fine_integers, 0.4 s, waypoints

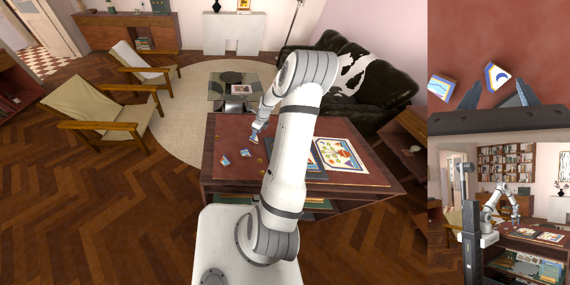R 592 -74 882, 0 0 -100, 80 -60 0, 63. Base. Head 3 52. Camera -1 154 1530, 62 3 -78, 5 -100 0
59202,-7430,88242,28088,14036,-60,6272,0,0,0,518,9000

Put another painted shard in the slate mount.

59191,-7382,85373,28125,14069,127,6272,-9,0,0,518,8994
